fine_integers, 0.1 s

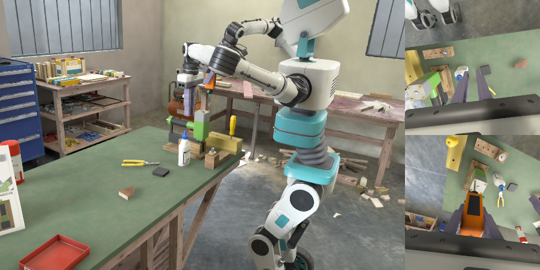R 485 51 1138, 42 7 -90, -17 99 0, 42. L 451 283 1038, 0 0 -100, 4 100 0, 19. Base. Camera -213 1430 1429, 43 -83 -35, -88 -48 5
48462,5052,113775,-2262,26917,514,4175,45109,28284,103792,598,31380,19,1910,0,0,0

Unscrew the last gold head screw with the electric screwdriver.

48586,5090,112603,-2285,26966,534,3187,45240,28311,103714,597,31397,13,1860,4,0,0
